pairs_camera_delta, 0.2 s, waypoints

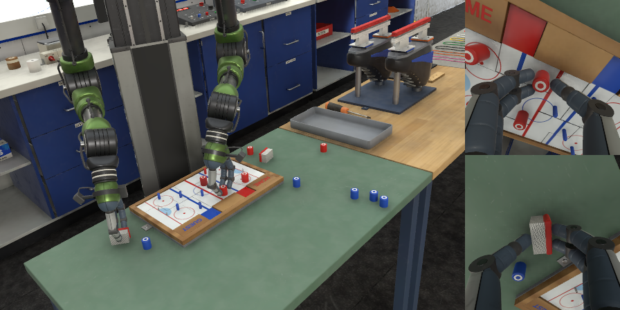R -296 197 1134, 10 87 49, -14 -47 87, 25, tips 0 -22 145, 12 20 147, -12 19 147. L -29 93 1254, 13 84 52, -45 52 -72, 20, tips 0 19 145, 12 -19 146, -12 -17 146. Base. Camera 693, -10 -88 -46

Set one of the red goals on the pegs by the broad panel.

R: position x=+0 y=+0 z=+0 grip=-17 thumb thumb_x=+0 thumb_y=-1 thumb_z=+0 index index_x=+0 index_y=-5 index_z=+0 middle middle_x=+0 middle_y=-6 middle_z=+0 | L: position x=-1 y=-7 z=-3 grip=+11 thumb thumb_x=+0 thumb_y=+5 thumb_z=+0 index index_x=+0 index_y=-5 index_z=+0 middle middle_x=+0 middle_y=-7 middle_z=+0 | base forward=+0 left=+0 turn_left=+0.0
